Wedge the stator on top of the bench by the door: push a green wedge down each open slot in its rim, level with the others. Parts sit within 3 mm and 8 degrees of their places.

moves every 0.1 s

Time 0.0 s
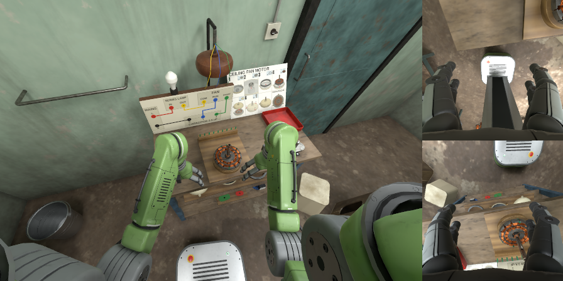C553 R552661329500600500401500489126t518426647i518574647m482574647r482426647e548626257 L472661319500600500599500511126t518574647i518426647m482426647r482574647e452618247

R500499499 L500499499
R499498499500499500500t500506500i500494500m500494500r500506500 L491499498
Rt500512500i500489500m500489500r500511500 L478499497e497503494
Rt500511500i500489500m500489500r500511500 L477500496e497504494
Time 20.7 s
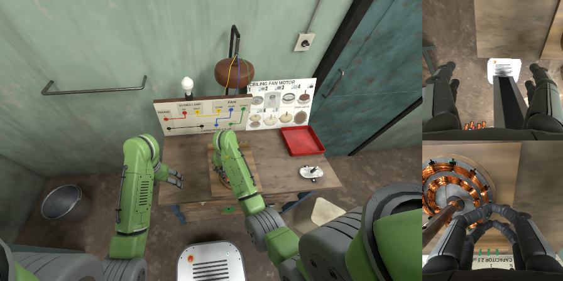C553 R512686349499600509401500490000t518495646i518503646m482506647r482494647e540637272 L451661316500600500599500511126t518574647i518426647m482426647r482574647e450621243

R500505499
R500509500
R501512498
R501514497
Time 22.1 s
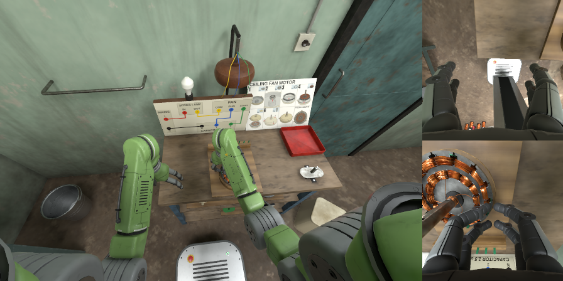C554 R511684350499600508401500483007t518488646i518511646m482511646r482489646e539636274 L451661316500600500599500511126t518574647i518426647m482426647r482574647e450620242

R490490514499482500500
R488494518499480500500
R488497519500480500500
R489499519500480499500
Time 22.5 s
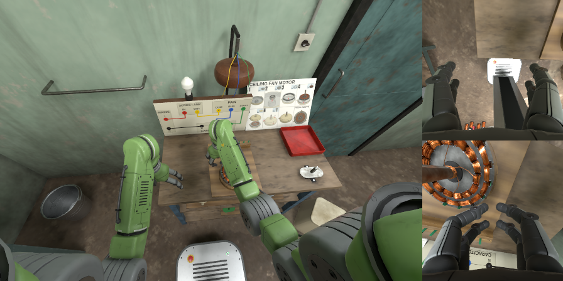C553 R507682356498600506408500461012t518486646i518514647m482514646r482486647e536632283 L451661316500600500599500511126t518574647i518426647m482426647r482574647e450620243

R490500518499480499500
R492499518499480500500
R493499518500480500500
R493500518500480500500
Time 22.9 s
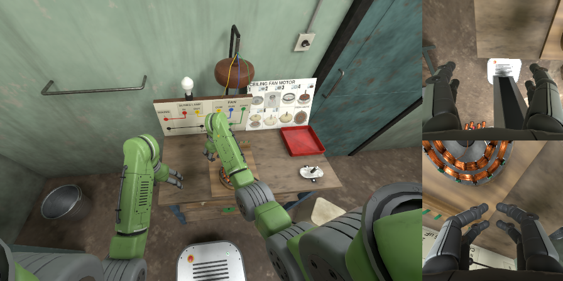C554 R503682364497600503423500436013t518486646i518514647m482514646r482486647e533628291 L451661316500600500599500511126t518574647i518426647m482426647r482574647e450620242

R494499519500480500500
R495499519500480499500
R496499519500480499500
R497499518500480499500
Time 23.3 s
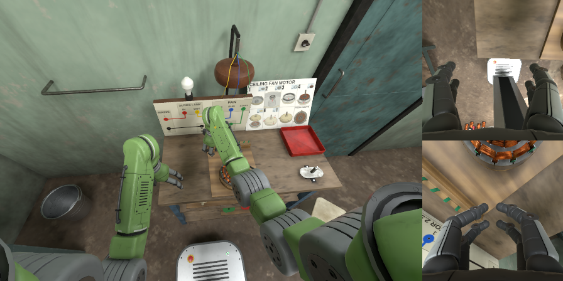C554 R500682373498600502448500415013t518486646i518514647m482514646r482486647e530623300 L451661316500600500599500511126t518574647i518426647m482426647r482574647e450621242

R499499519500480500500
R500499518500480500500
R501500518501480499500
R502501518501480499500
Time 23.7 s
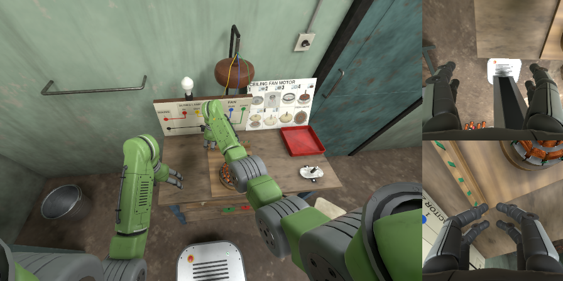C554 R500682381498600500474500403013t518486646i518514647m482514646r482486647e528616308 L451661316500600500599500511126t518574647i518426647m482426647r482574647e450621242

R502503517500480499500
R502507514500481499500
R502511511501482499500
R502514505501486500500
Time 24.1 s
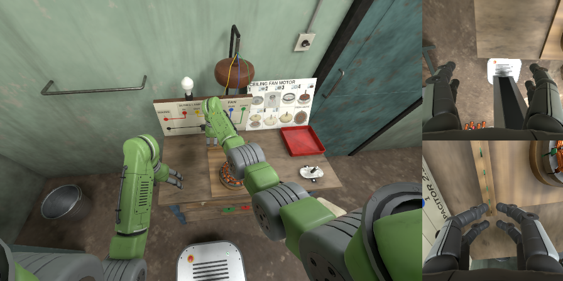C554 R501685387500600500502500400013t518486646i518514647m482514646r482486647e526610315 L451661316500600500599500511126t518574647i518426647m482426647r482574647e450621242

R501513501501491500500
R501508498
R500502498
R500499498500500500500
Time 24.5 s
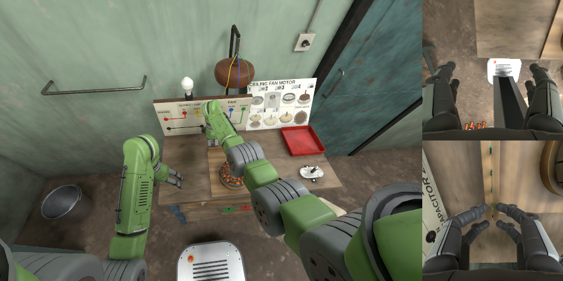C554 R501689388500600500510500400013t518486646i518514647m482514646r482486647e526610316 L451661316500600500599500511126t518574647i518426647m482426647r482574647e450620242

hold
hold
Rt500502500i500497500m500498500r500503500
R501499499t500504500i500495500m500496500r500505500
Rt500504500i500495500r500505500
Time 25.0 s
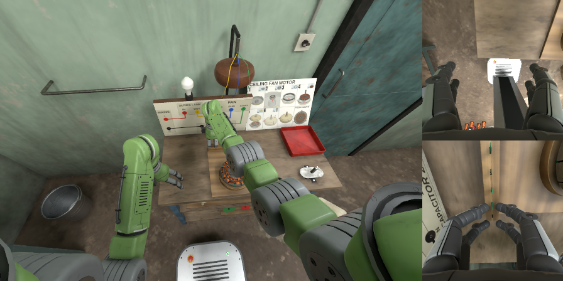C554 R501689388500600500510500401009t518487646i518512647m482513646r482488647e526610316 L451661316500600500599500511126t518574647i518426647m482426647r482574647e450620242

Rt500504500i500495500m500496500r500505500
Rt500504500i500495500m500496500r500505500
Rt500504500i500495500m500496500r500505500
R500497499t500504500m500496500r500504500
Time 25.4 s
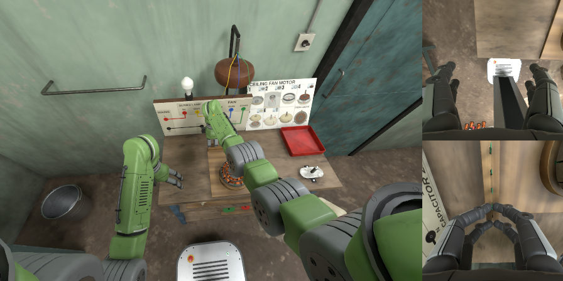C554 R501689388500600500510500400000t518492646i518507647m482509646r482493647e526610316 L451661316500600500599500511126t518574647i518426647m482426647r482574647e450620242

R500489499t500501500i500498499m500499500r500502499
R500480497501503500500t500511494i500483490m500485492r500516491
R499476491501508500500t500521487i500469479m500471481r500530480
R498478483500514500500t500527482i500462471m500463473r500537472
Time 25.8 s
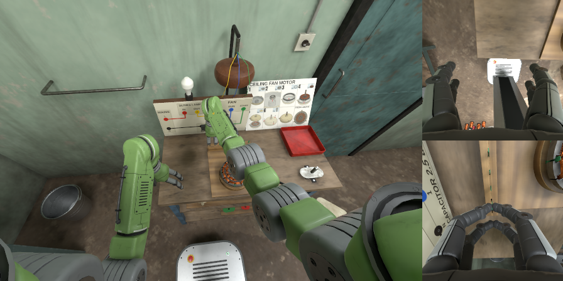C554 R501683386500600501505501400000t518494646i518505646m482506645r482496646e526611313 L451661316500600500599500511126t518574647i518426647m482426647r482574647e450620242

R497485475499518500500i500463473
R496491469499519500500t500525484
R497497466499519500500m500465475
R499499466500520499500
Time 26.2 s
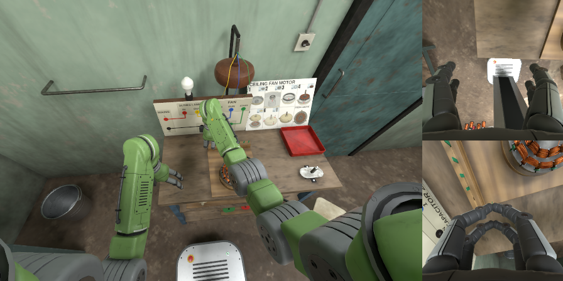C554 R499678377500600501483501402000t518495645i518505646m482506645r482496645e528618303 L451661316500600500599500511126t518574647i518426647m482426647r482574647e450620242

R502500466499520499500
R503500465499520500500
R506500466499520500500
R510501466499520500500
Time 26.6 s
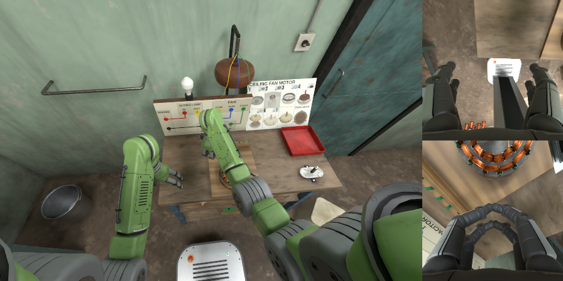C554 R500678362500600501452501412000t518495645i518505646m482506645r482496645e531625291 L451661316500600500599500511126t518574647i518426647m482426647r482574647e450620242

R513500467499520500500
R514501467499520500500
R516500468500519500500
R518501470500519500500
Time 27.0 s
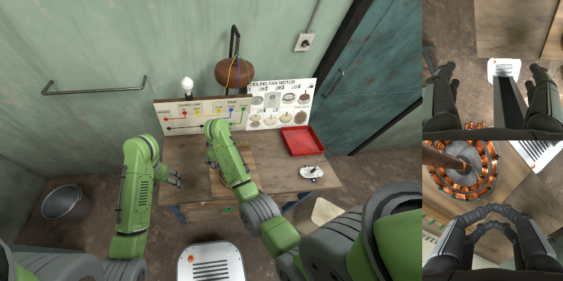C553 R506678349500600501430501429000t518495645i518505646m482506645r482496645e536631279 L451661316500600500599500511126t518574647i518426647m482426647r482574647e450621242

R518503475499517500500
R517506481499515499500
R512510490499510499500
R505511496499506500500
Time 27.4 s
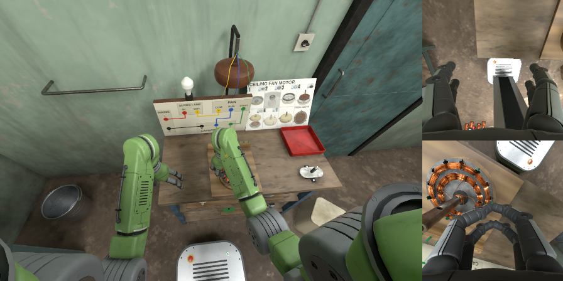C553 R512680341501600500416501445000t518495645i518505646m482506645r482496645e540634271 L451661316500600500599500511126t518574647i518426647m482426647r482574647e450621243

R501507499
R500502500500501500500
hold
hold
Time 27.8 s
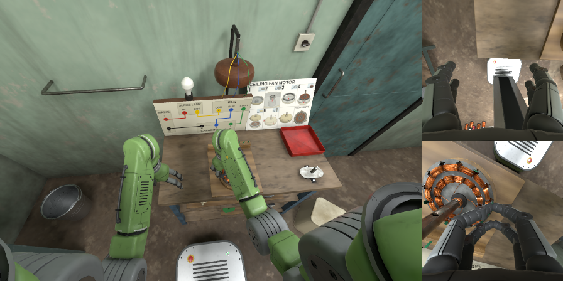C554 R513682341500600500415500447000t518495645i518505646m482506645r482496645e540634270 L451661316500600500599500511126t518574647i518426647m482426647r482574647e450621242

R502501497
R503502496
R503502497
R501502498
